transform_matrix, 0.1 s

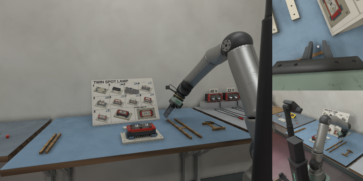R 537 163 49, 13 56 -82, 97 -24 0, 25. Base. Camera -338 483 318, 98 -16 -13, -16 -99 -3
matrix: 0.199 0.971 0.134 0.537 0.796 -0.240 0.556 0.163 0.572 -0.004 -0.820 0.049; gripper: 0.025
base: 0.000 0.000 0.000

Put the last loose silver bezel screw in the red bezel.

matrix: 0.199 0.971 0.135 0.537 0.796 -0.241 0.556 0.164 0.572 -0.004 -0.820 0.033
